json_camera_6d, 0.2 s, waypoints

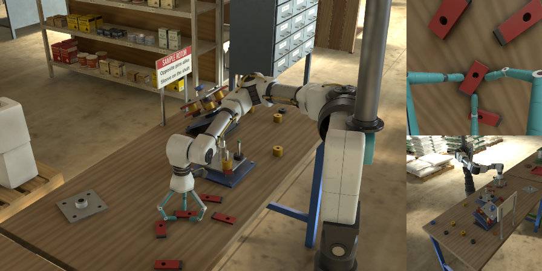R -67 293 1574, 1 88 48, -5 48 -87, 50, tips 0 -31 170, 27 16 170, -27 16 170. Base. Camera 988, -1 -88 -48
{"arm": {"position": [-0.067, 0.293, 1.574], "rotation": [0.999, 0.016, -0.047, -0.049, 0.483, -0.874], "gripper": 0.050, "thumb": [0.000, -0.031, 0.170], "index": [0.027, 0.016, 0.170], "middle": [-0.027, 0.016, 0.170]}, "base": [0.000, 0.000, 0.000]}

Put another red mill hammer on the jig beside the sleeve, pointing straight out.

{"arm": {"position": [-0.066, 0.300, 1.578], "rotation": [0.999, 0.009, -0.048, -0.047, 0.478, -0.877], "gripper": 0.047, "thumb": [0.000, -0.029, 0.168], "index": [0.024, 0.014, 0.168], "middle": [-0.025, 0.014, 0.168]}, "base": [0.000, 0.000, 0.000]}
